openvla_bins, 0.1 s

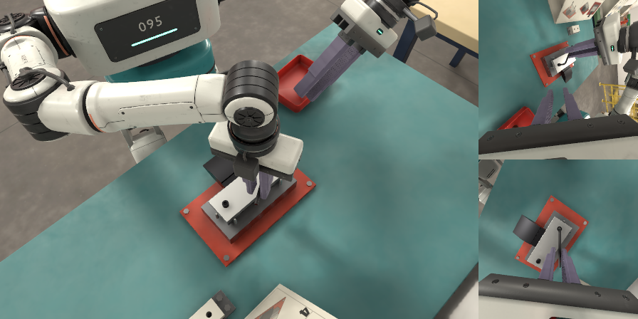R 35 53 614, 8 49 87, 91 32 -27, 15. L 128 -129 631, -59 64 49, -68 -7 -73, 26. Base. Camera 655, -6 -50 -87

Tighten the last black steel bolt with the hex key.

122 124 131 129 143 154 22 128 128 128 128 128 128 52 128 128 128
